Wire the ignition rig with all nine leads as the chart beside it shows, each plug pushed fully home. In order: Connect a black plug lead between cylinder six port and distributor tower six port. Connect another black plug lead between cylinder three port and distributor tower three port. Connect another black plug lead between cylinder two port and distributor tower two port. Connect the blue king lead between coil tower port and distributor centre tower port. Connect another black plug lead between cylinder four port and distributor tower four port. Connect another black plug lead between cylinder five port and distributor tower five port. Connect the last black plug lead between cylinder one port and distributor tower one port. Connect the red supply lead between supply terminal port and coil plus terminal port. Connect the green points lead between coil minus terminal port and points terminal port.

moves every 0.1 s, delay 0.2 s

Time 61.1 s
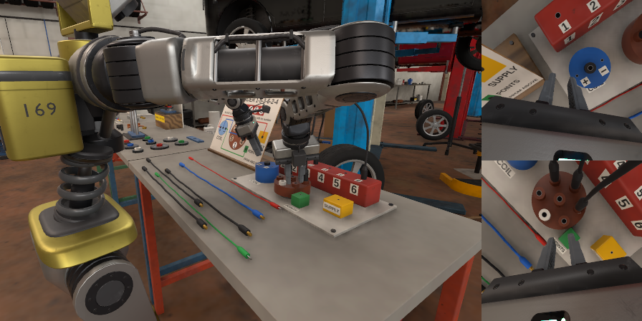C516 R536568430509595531599489507024e537495342 L514565498536592511477521405024e426500505

R481505489477492495503 L438508524511512523503
R481505489477492495500 L438507524510511523500
R480505490477492495500 L439507524510511523500e483490505
R480504490478492494500 L439507525510512523500e482491505
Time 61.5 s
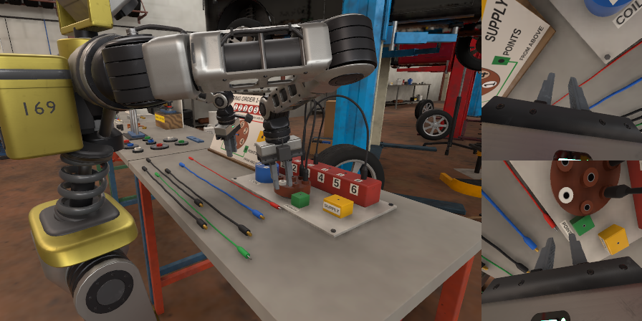C516 R527570425514599499596486524027e538490359 L488568508508597524453525415027e417495509

R481503490477492494500 L440506525510512523500e484492504
R481503490477492494500 L440505524510512524500
R481504490477491494500 L442505524511512524500
R483503490477491494500 L445504523511512523500e485504503
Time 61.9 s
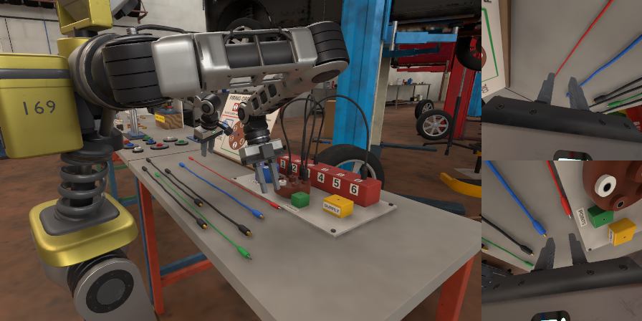C516 R520571421523593472592489538027e535489378 L466570518486592537435519427027e409491512

R485504492480493495500 L452505520509511520500e485509503
R488507494485495496500 L465508515506508516500e491509502
R493507497490497497500 L479508509504505510500e496507501
R497507498 L490507504502502505500e497508501
